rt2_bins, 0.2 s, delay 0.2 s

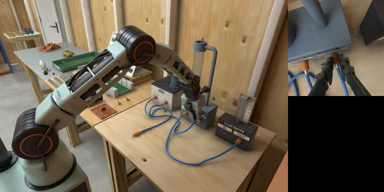R 715 -87 66, 39 0 -92, 0 -100 0, 17. Base. Camera -15 -490 670, 58 64 -50, 74 -67 -2

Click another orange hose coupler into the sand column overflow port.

0 130 128 128 128 128 128 255 128 128 128
